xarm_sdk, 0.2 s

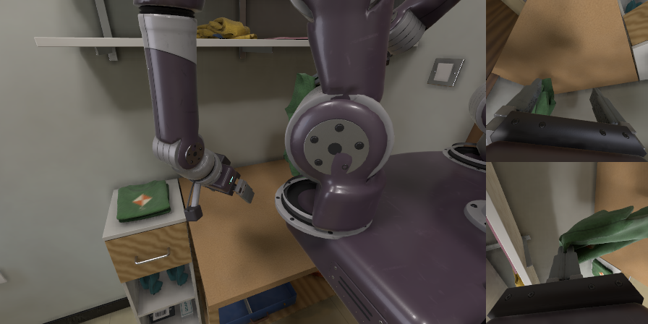R 419 -53 1240, 87 9 -48, -48 -9 -87, 4. L 300 252 1007, 42 -50 -76, 76 65 -1, 94. Base. Camera -142 380 1322, 84 -30 -46, -34 -94 0
right.set_servo_cartesian([419.4, -52.7, 1240.2, -118.9, -2.2, -82.9])
right.set_gripper_position(35)
left.set_servo_cartesian([300.5, 252.5, 1006.6, -179.4, 40.5, 131.0])
left.set_gripper_position(850)
base.move(0.0, 0.0, 0.0)

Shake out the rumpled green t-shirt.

right.set_servo_cartesian([420.2, -58.3, 1269.3, -113.5, -0.5, -84.0])
right.set_gripper_position(0)
base.move(-0.1, -0.1, 0.0)
